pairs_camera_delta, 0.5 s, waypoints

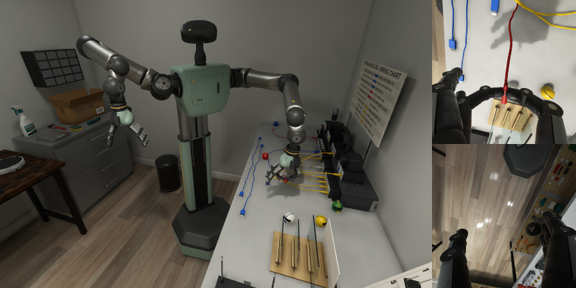R -380 -8 888, 2 88 47, 100 -6 6, 126, tips 0 -75 145, 23 74 147, 0 74 147, -23 74 147. L 320 169 963, -6 88 48, 99 12 -11, 1, tips 0 12 128, 23 -78 145, 0 -7 130, -23 -78 145. Base. Camera 764, -2 -89 -46

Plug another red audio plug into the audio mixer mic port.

R: position x=+0 y=+0 z=+0 middle middle_x=+0 middle_y=+0 middle_z=+0 ring ring_x=+0 ring_y=+0 ring_z=+0 | L: position x=-10 y=-164 z=-105 rotation rx=-1.6 ry=-15.4 rz=-3.3 grip=-1 thumb thumb_x=+0 thumb_y=-20 thumb_z=-14 index index_x=+0 index_y=+0 index_z=+0 middle middle_x=+0 middle_y=+31 middle_z=-29 ring ring_x=+0 ring_y=+0 ring_z=+0 | base forward=+0 left=+0 turn_left=+0.0
